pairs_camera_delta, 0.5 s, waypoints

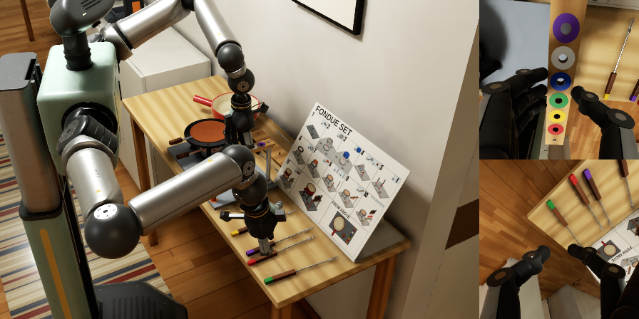R 73 201 1341, 22 61 76, 9 -79 61, 21, tips 0 -20 145, 23 102 129, 0 18 147, -23 103 129. L 5 -33 1677, 0 81 59, 49 51 -71, 29, tips 0 24 145, 23 -22 147, 0 -22 146, -23 -22 147. Base. Camera 1135, -1 -81 -59

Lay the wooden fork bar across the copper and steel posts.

R: position x=-9 y=+5 z=+126 rotation rx=-9.7 ry=-14.6 rz=-22.2 grip=-12 thumb thumb_x=+0 thumb_y=+7 thumb_z=-1 index index_x=+0 index_y=-1 index_z=+1 middle middle_x=+0 middle_y=-9 middle_z=-2 ring ring_x=+0 ring_y=-1 ring_z=+1 | L: position x=+0 y=-8 z=-5 grip=+10 thumb thumb_x=+0 thumb_y=+6 thumb_z=+0 index index_x=+0 index_y=-6 index_z=+0 middle middle_x=+0 middle_y=-6 middle_z=+0 ring ring_x=+0 ring_y=-6 ring_z=+0 | base forward=+0 left=+0 turn_left=+0.0
